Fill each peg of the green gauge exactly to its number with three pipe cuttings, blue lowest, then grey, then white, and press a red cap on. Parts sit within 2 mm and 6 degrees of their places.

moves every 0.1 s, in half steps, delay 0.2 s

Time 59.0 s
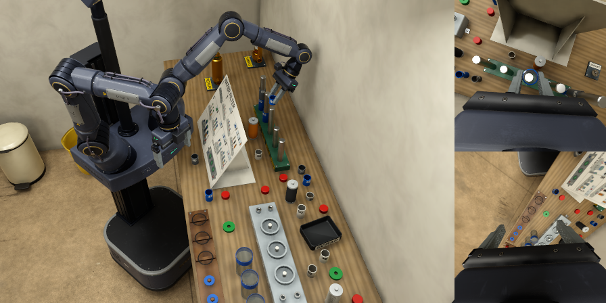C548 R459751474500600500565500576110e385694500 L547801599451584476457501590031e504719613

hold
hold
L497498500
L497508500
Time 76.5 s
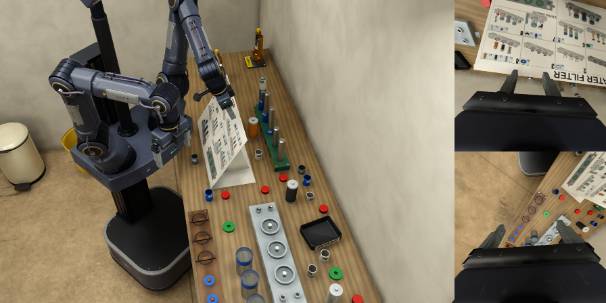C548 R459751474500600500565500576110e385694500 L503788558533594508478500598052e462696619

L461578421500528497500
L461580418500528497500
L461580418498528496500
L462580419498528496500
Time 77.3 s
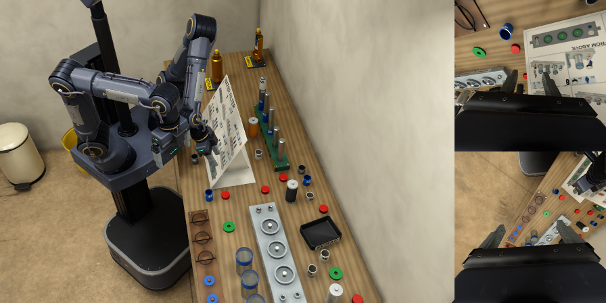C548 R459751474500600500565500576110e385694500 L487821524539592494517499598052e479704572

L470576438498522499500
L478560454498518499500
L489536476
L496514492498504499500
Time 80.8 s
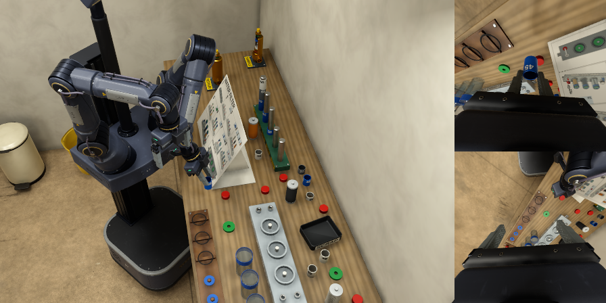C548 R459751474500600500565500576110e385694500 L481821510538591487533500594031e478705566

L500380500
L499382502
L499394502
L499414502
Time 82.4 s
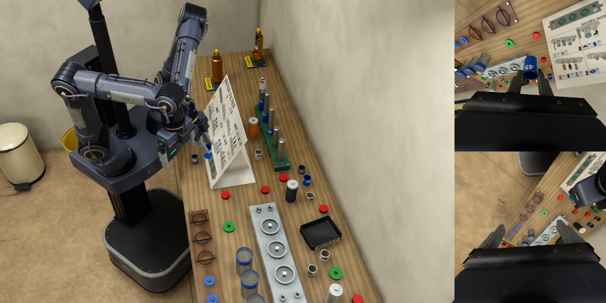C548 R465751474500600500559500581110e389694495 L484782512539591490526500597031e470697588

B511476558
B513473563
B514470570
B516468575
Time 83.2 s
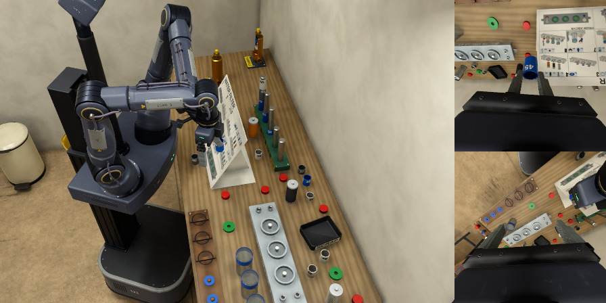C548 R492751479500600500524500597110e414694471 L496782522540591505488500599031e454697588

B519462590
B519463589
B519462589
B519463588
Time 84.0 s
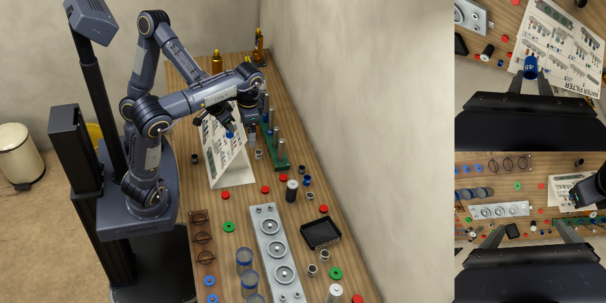C548 R521751501500600500475500597110e456694456 L504782540533591524442500581031e436697578

B514470570
B513472565
B511476557
B510479551
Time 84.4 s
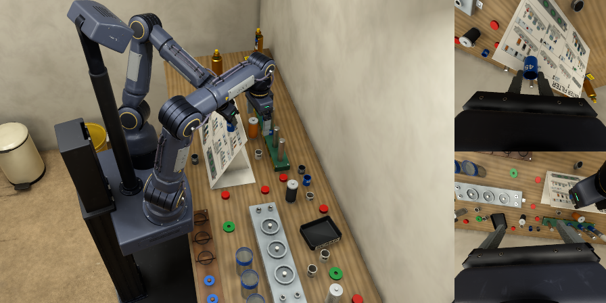C548 R529751513500600500456500590110e475694456 L505782548527591530427500568031e430697572

B509481545
B507484537
B505488528
B504491520
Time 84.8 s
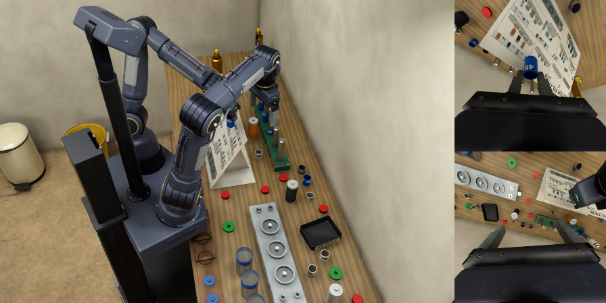C548 R532751522500600500445500583110e486694459 L504782554523591533419500558031e427697567

B503494513
hold
hold
hold
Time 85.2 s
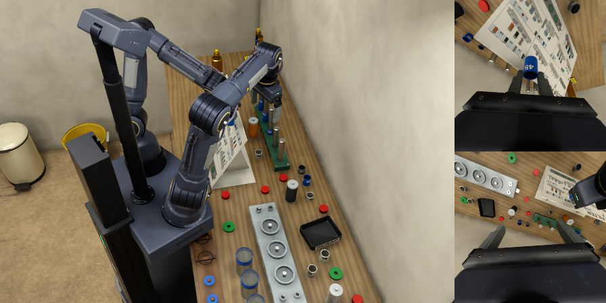C548 R534751525500600500441500581110e490694460 L504782556522591534416500555031e426697566

R503510474502500497460 L507476501
R511524445504502495460 L522456502500498500500
R517534414506504492460 L551456500500492500500
R517540401506504492500 L576476501500490500500
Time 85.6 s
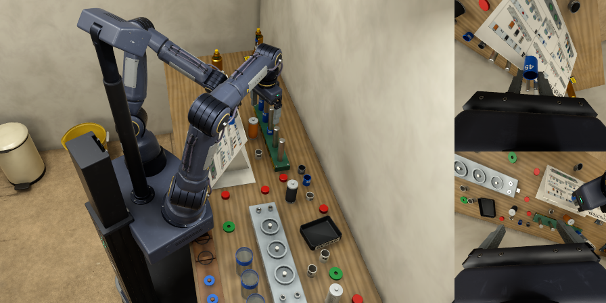C548 R534754520501600501442500581110e489694454 L506778556522591534416500554031e426697566

R521544394506502489460 L590496505501488498500
R520546391506502489467 L593510508501488498500
R519542395506504489500 L585534506501488498500
R519544392506504489500 L585554506501490498500
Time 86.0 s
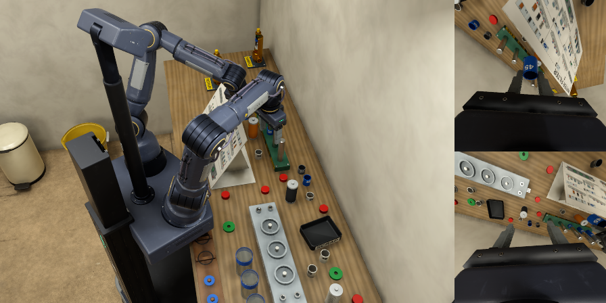C548 R539764497509599506444500583052e486696434 L525777557518592536411499546031e442701564

R519544392506504489500 L585566506500490497500
R519544395506504489500 L582566506500490497500
R519542395505504491500e463536430 L581568508500490497500
R521544394505504491500e461538433 L581568508501490498500
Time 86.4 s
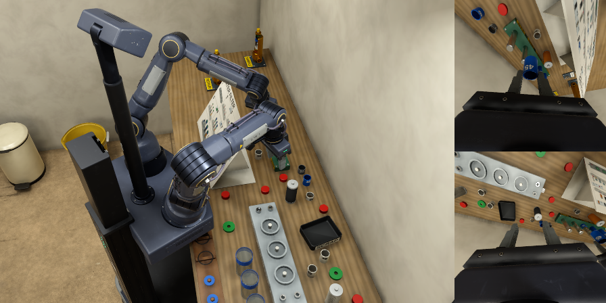C548 R543772478516598510446500584052e479703417 L540788558516591537408500540031e460711561

R524542396506504489500 L572560506500490500500
R528544397506504489500 L556546504500492500500
R531542400506504489500 L530526504500496497500
R534542399506504489500e479526468
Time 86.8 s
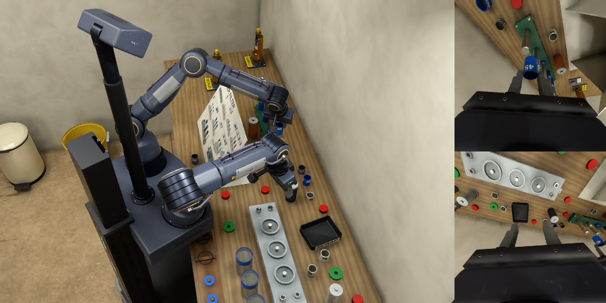C548 R549782454523596515448499586052e471710405 L556802559513591539406499533031e475724556

R541542400504504488500e491528470
R546542404504502488500e502528471
R552544406504504488500e512532469
R553542407506504489500
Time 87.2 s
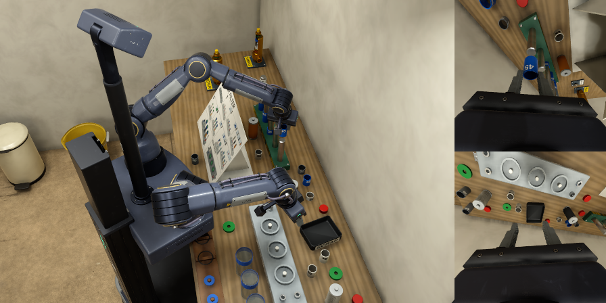C548 R557791436530594518450500587052e468716398 L557802559514591539406500533031e476726556

R555542408506504489500
R559540406504504488500 L497498500
R561540408504504488500
R559540409504504488500
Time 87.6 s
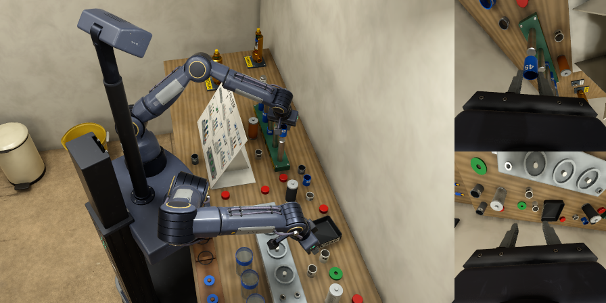C548 R569800416537590521452499588052e472725390 L557802559514591538406500533031e476725556

R556542410504504488500
R558542408504504488500
R556540410504504488500
R556542410504504488500
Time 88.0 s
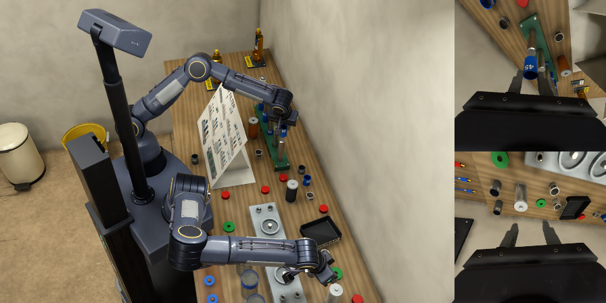C548 R581809398544587523454500589052e478741382 L557802559514591538406500533031e476725556

R553552417505504491500
R545562431503504492500
R528572458502504494500
R511570483
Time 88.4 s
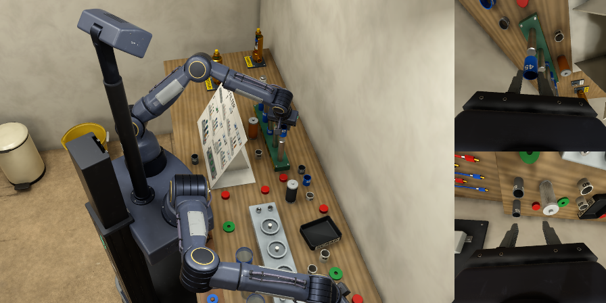C548 R592821381550583525456499590052e486758377 L557802559514591538406500533031e476725556

R500544497
hold
R497498500
hold
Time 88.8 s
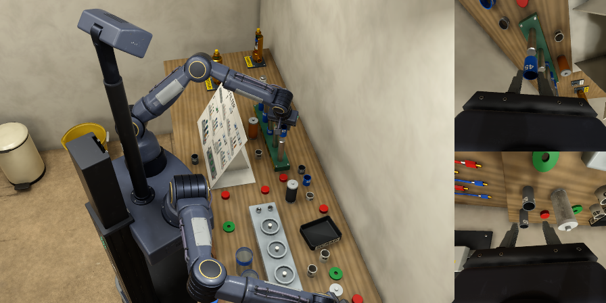C548 R593831378552582525457500590052e487765376 L557802559514591538406500533031e476725556

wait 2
R498494503 L496498502
R496492502 L495498503
hold
R497496500
hold
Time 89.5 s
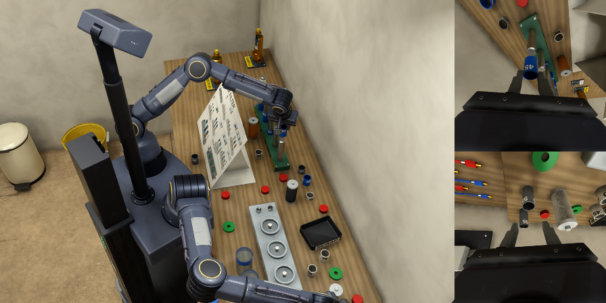C548 R593830379552582525457500590052e487764376 L557802560514591538406500533031e476725556

hold
L498508496
L498518493
L497524495
L497522498
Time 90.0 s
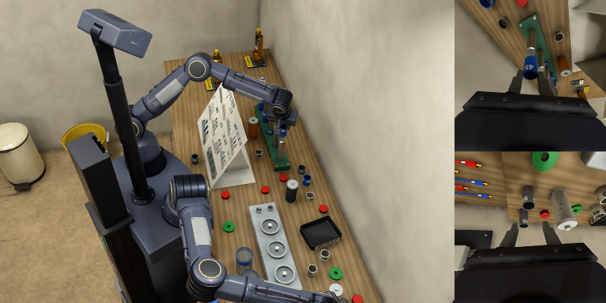C548 R593830379552582525457500590052e487764376 L557803559514591538406500533031e477726556

L497522500e509514505
R497500500 L497528500
R497514500 L497544500
R497528500 L497556500
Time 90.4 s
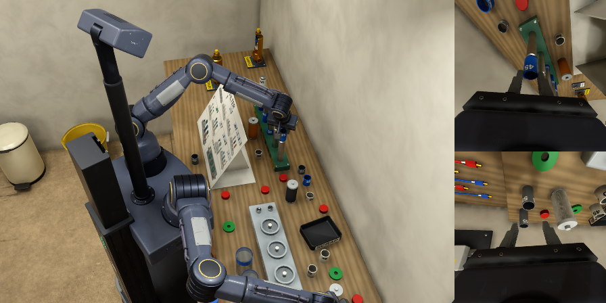C548 R593830379552582525457500590052e487764376 L557808559514591539406500533031e478728557

R499538502 L497566500
R499538502 L497566500
R499536502 L497568500
R497534500 L497568500
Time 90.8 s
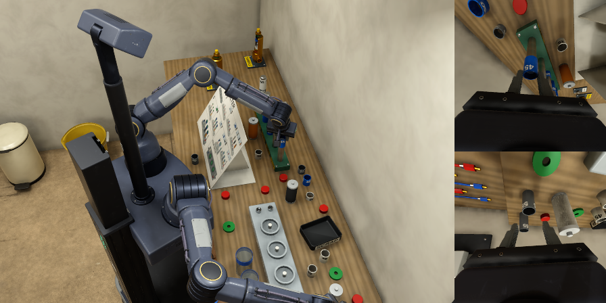C548 R593836379552582525457500590052e488768376 L557820558514591538406500533031e481733556

R497528500 L497566500
R497524500500500497460 L497564500
R497520500500500497460 L499546502e514530501
R497518500500500500460 L499526502500500500521e509522505
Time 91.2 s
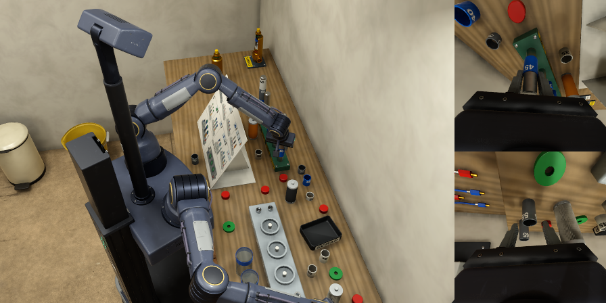C548 R593843379552582525457500590052e488773376 L557834558513591539406500533031e485740555

R497510500 L497508500
R497504500500500500460
hold
hold
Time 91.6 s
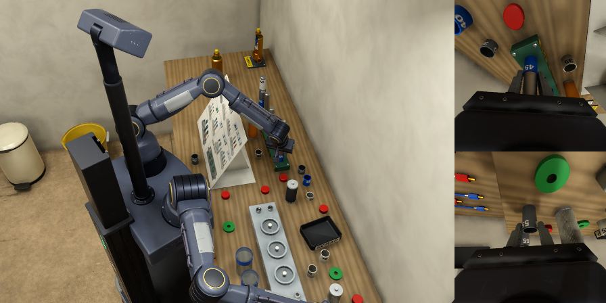C548 R593846379552582525457500590031e489774376 L557839558513591539406500533031e486742556

hold
hold
hold
R497470500 L497470500
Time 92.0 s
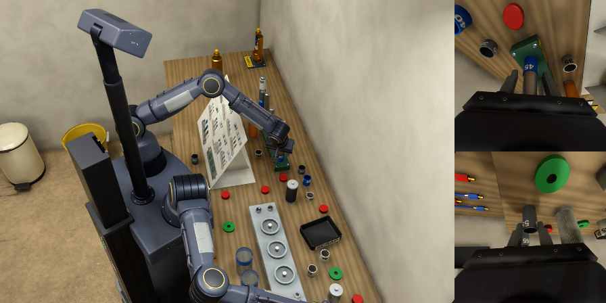C548 R593846379552582525457500590031e489774376 L557839558513591539406500533052e486742556

R497438500 L499438502
R499400502 L499404502
R496386505 L496392502
R493380515500498500500 L492386501
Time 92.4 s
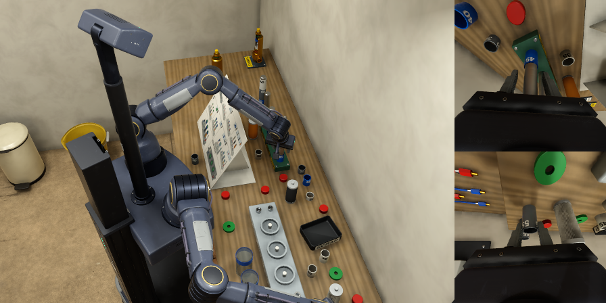C548 R593836379552582525457500590031e487768376 L557829559514591539406500533052e483737556

R487384526500496500500e483436509 L485388503497500500500
R482390539e477440510 L464396507496502502500
R476400550500496500500e477440513 L440408514494502501500
R467424571500492500500 L423416520493504502500
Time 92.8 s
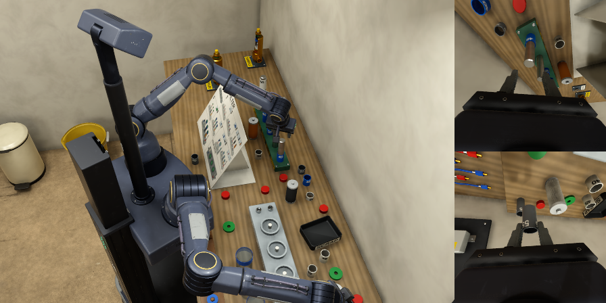C548 R591810385552582525455500590031e484754378 L552804559513592537406500534052e475725558

R458448589500490500500 L413424523492504504500
R452464602501490498500 L410426523492504504500e415444540
R451468607500490500500 L410430520492504504500
R451474607502488501500 L411438522492504504500
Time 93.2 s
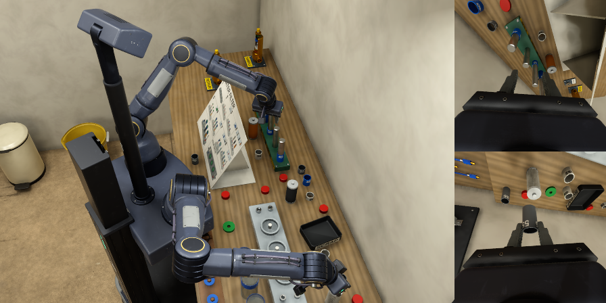C548 R584801400550582528451501587031e477742381 L538791563513594532407501537052e458711566

R451478607502488501500 L410450523492506504500
R450480608501488498500 L402460524491506505500
R449480610500488500500 L392468527491506505500
R449480610500490500500e487464523 L386474527491506505500
